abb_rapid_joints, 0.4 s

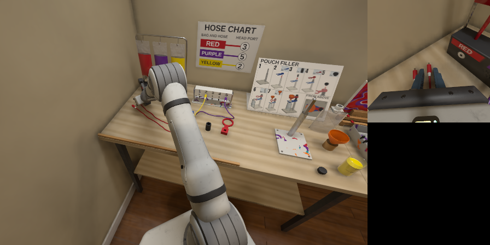R joints 2 51 81 -85 -15 -108, 856 33 37, 73 23 -64, 31 -95 0, 23. Torso joints 414. Base. Camera -2 117 649, 65 -29 -70, -41 -91 0
MoveAbsJ [1.8,51.5,81.4,-85.0,-15.0,-107.9], vmax, fine, tool0;
g_MoveTo 23.2;
Set_torso [413.9];
Set_base [0.0,0.0,0.0];

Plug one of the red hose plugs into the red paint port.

MoveAbsJ [1.1,54.7,77.3,-87.1,-13.9,-104.7], vmax, fine, tool0;
Set_base [0.2,0.0,0.0];
